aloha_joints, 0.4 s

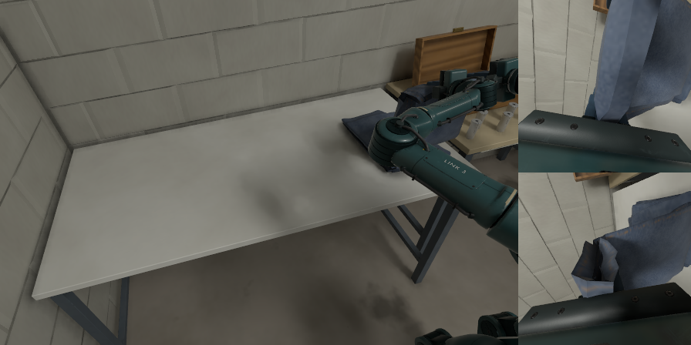R joints 88 35 -80 109 28 -71 -18, 607 -85 1181, 92 13 -37, -36 -5 -93, 13. L joints 97 29 -91 105 31 -70 -8, 610 46 1176, 91 -14 -38, -38 4 -92, 15. Torso joints 443. Base. Camera -131 735 1673, 73 -13 -67, -24 -97 -7
[1.688, 0.503, -1.589, 1.836, 0.533, -1.217, -0.144, 0.14, 1.529, 0.615, -1.392, 1.907, 0.480, -1.246, -0.318, 0.12, 0.443, 0.000, 0.000, 0.000]

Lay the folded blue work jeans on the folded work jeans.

[1.688, 0.503, -1.589, 1.839, 0.527, -1.219, -0.143, 0.07, 1.529, 0.617, -1.391, 1.911, 0.480, -1.246, -0.318, 0.06, 0.443, 0.000, -0.008, 0.000]
